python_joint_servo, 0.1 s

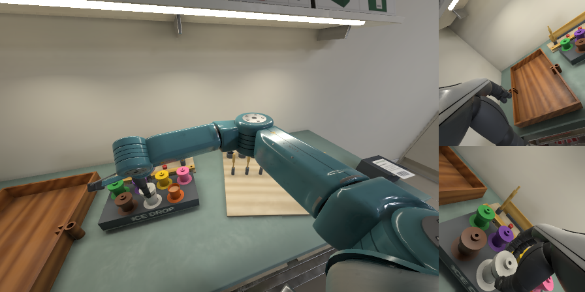R joints 101 22 -91 98 -127 88 -90, 581 -71 122, 0 0 -100, 97 -22 0, 43, tips 15 16 125, 24 75 125, 7 74 125. L joints 37 87 20 126 92 -99 35, 388 391 315, 0 0 -100, -100 0 0, 96, tips 15 12 123, 21 -106 124, 4 -106 125. Torso joints 229. Base. Head -38 33. Camera 171 -55 503, 66 -52 -54, -62 -79 0
right.servo_j([1.765, 0.383, -1.595, 1.708, -2.223, 1.536, -1.568])
right.gripper.move(0.043)
right.move_thumb(0.015, 0.016, 0.125)
right.move_index(0.024, 0.075, 0.125)
right.move_middle(0.007, 0.074, 0.125)
left.servo_j([0.645, 1.515, 0.344, 2.201, 1.614, -1.722, 0.618])
left.gripper.move(0.096)
left.move_thumb(0.015, 0.012, 0.123)
left.move_index(0.021, -0.106, 0.124)
left.move_middle(0.004, -0.106, 0.125)
torso.move(0.229)
base.move(0.000, 0.000, 0.000)
head.move(-0.664, 0.575)

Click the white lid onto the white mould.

right.servo_j([1.750, 0.376, -1.605, 1.686, -2.223, 1.525, -1.579])
right.gripper.move(0.028)
right.move_thumb(0.015, 0.027, 0.123)
right.move_index(0.024, 0.069, 0.124)
right.move_middle(0.006, 0.069, 0.124)
